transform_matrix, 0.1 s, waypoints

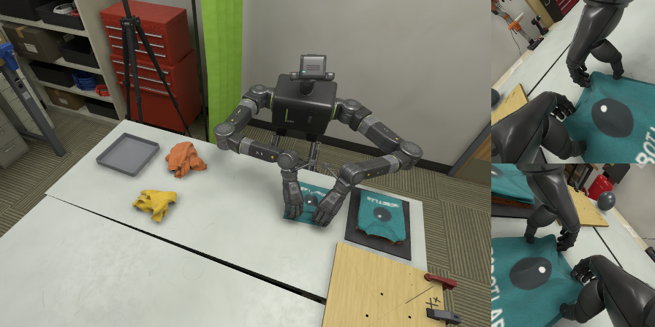R 587 52 33, -5 0 -100, 87 49 -5, 56, tips 15 12 124, 20 82 125, 4 83 126, -12 83 122, -27 85 109. L 590 169 31, -5 1 -100, -86 51 5, 56, tips 15 -11 124, 21 -83 125, 4 -82 125, -13 -83 121, -28 -85 109. Base. Camera 1304 6 1026, -66 -16 -73, -25 97 2
right matrix: -0.486 0.872 -0.051 0.587 0.874 0.487 -0.003 0.052 0.022 -0.046 -0.999 0.033; gripper: 0.056; thumb: 0.015 0.012 0.124; index: 0.020 0.082 0.125; middle: 0.004 0.083 0.126; ring: -0.012 0.083 0.122; little: -0.027 0.085 0.109
left matrix: -0.509 -0.859 -0.054 0.590 -0.860 0.510 0.005 0.169 0.023 0.049 -0.999 0.031; gripper: 0.056; thumb: 0.015 -0.011 0.124; index: 0.021 -0.083 0.125; middle: 0.004 -0.082 0.125; ring: -0.013 -0.083 0.121; little: -0.028 -0.085 0.109
base: 0.000 0.000 0.000

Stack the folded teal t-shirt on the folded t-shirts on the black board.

right matrix: -0.485 0.872 -0.061 0.586 0.874 0.486 0.004 0.054 0.034 -0.052 -0.998 0.018; index: 0.020 0.083 0.125; ring: -0.013 0.082 0.122; little: -0.027 0.085 0.110
left matrix: -0.509 -0.859 -0.062 0.589 -0.860 0.509 0.004 0.171 0.028 0.056 -0.998 0.017; gripper: 0.057; thumb: 0.015 -0.010 0.124; ring: -0.012 -0.083 0.121
